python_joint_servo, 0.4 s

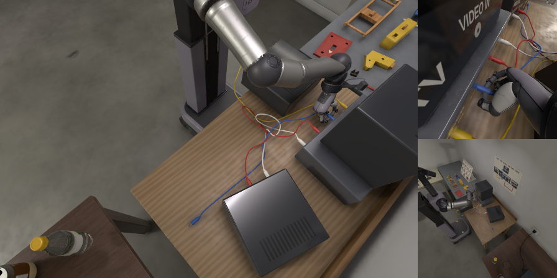R joints 73 15 80 81 49 88 10, 548 -1 803, 55 23 -80, -16 -91 -38, 2, tips 13 28 90, 17 47 92, 5 38 54, -8 36 48. Torso joints 776. Base. Camera 529 -597 1560, -29 27 -92, 71 70 -2
arm.servo_j([1.280, 0.254, 1.389, 1.420, 0.853, 1.542, 0.173])
arm.gripper.move(0.002)
arm.move_thumb(0.013, 0.028, 0.090)
arm.move_index(0.017, 0.047, 0.092)
arm.move_middle(0.005, 0.038, 0.054)
arm.move_ring(-0.008, 0.036, 0.048)
torso.move(0.776)
base.move(0.000, 0.000, 0.000)

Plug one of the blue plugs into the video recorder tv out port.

arm.servo_j([1.305, 0.289, 1.398, 1.505, 0.868, 1.585, 0.196])
arm.gripper.move(0.004)
arm.move_thumb(0.015, 0.028, 0.090)
arm.move_index(0.015, 0.052, 0.091)
arm.move_middle(0.005, 0.036, 0.063)
arm.move_ring(-0.008, 0.034, 0.058)
